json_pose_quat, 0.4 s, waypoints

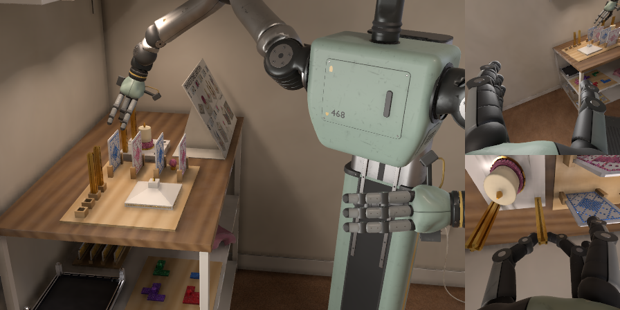R 138 -839 971, 26 -25 -93, 83 56 8, 9, tips 0 -14 144, 23 78 145, 0 12 145, -23 77 145. L 441 143 1118, 34 -92 -17, -90 -27 -35, 126, tips 0 76 145, 23 -74 147, 0 -74 147, -23 -74 147. Base. Camera 1161 422 1536, -73 -56 -40, -62 79 2
{"right": {"position": [0.138, -0.839, 0.971], "rotation": [0.176, 0.467, 0.865, -0.051], "gripper": 0.009, "thumb": [0.000, -0.014, 0.144], "index": [0.023, 0.078, 0.145], "middle": [0.000, 0.012, 0.145], "ring": [-0.023, 0.077, 0.145]}, "left": {"position": [0.441, 0.143, 1.118], "rotation": [0.267, 0.539, -0.544, 0.585], "gripper": 0.126, "thumb": [0.000, 0.076, 0.145], "index": [0.023, -0.074, 0.147], "middle": [0.000, -0.074, 0.147], "ring": [-0.023, -0.074, 0.147]}, "base": [0.000, 0.000, 0.000]}

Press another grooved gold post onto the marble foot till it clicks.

{"right": {"position": [0.138, -0.838, 0.968], "rotation": [0.175, 0.467, 0.865, -0.051], "gripper": 0.000, "thumb": [0.000, 0.010, 0.132], "index": [0.023, 0.078, 0.146], "middle": [0.000, -0.022, 0.125]}, "left": {"rotation": [0.267, 0.538, -0.544, 0.586]}}
